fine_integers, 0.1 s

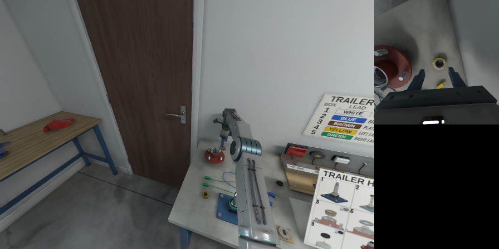R 769 -44 64, -1 1 -100, 88 -48 -1, 60. Base. Camera 14 157 668, 85 7 -53, 8 -100 0
76893,-4410,6358,-26900,-16015,101,6007,0,0,0

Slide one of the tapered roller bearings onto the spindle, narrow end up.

77001,-4494,5144,-26952,-16039,20,6007,5,0,6
